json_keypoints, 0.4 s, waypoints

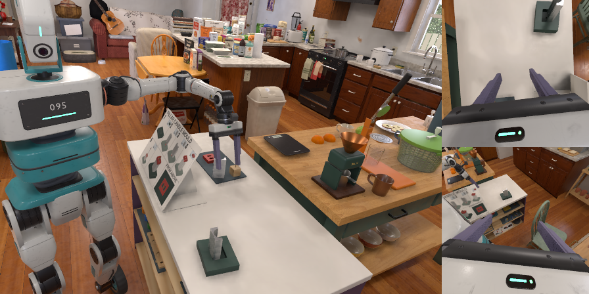R 233 -282 510, 57 52 -64, 56 -81 -16, 128. L 452 494 185, 32 -8 -94, -24 -97 0, 79. Base. Camera 1098 -277 793, -59 66 -47, 70 71 10
{"right": {"points": [164.7, -344.2, 587.0, 191.5, -221.9, 522.1, 274.2, -342.3, 498.2]}, "left": {"points": [414.1, 503.6, 298.8, 440.2, 446.0, 185.4, 464.1, 541.9, 185.3]}, "base": [0.0, 0.0, 0.000]}

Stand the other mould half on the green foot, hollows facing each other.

{"right": {"points": [164.5, -344.1, 587.0, 191.5, -221.9, 522.0, 274.0, -342.4, 498.2]}, "left": {"points": [298.9, 612.7, 261.7, 290.8, 551.3, 147.0, 358.5, 627.3, 146.7]}, "base": [-0.1, 0.0, 0.000]}
